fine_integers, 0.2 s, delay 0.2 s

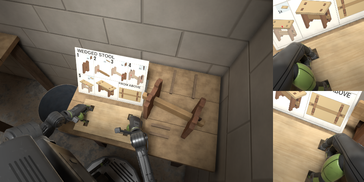R 379 100 15, -18 34 -92, 88 48 0, 35, tips 15 13 124, 15 80 126, 6 45 63, -10 42 57, -22 41 51. L 268 308 16, 18 -35 -92, -88 -47 0, 35, tips 15 -12 124, 15 -80 125, 7 -45 63, -10 -42 57, -22 -42 51. Base. Camera 203 -159 1036, 33 32 -89, 67 -74 -2
37897,10012,1524,-14245,-23927,-2934,3466,1513,1274,12447,1527,8029,12551,613,4450,6297,-960,4157,5682,-2177,4121,5101,26771,30782,1572,24785,-14876,5047,3504,1510,-1250,12440,1459,-8013,12524,653,-4495,6272,-969,-4155,5661,-2177,-4152,5114,0,0,0

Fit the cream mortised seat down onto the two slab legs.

37923,10072,1749,-14235,-23940,-2935,1963,1690,3808,12045,1775,5449,12056,613,4454,6282,-1061,4245,5591,-2146,4128,5077,26765,30773,1778,24808,-14855,5046,1980,1607,-3805,12014,1723,-5420,12030,654,-4499,6257,-1070,-4245,5570,-2114,-4074,5180,2,7,-2
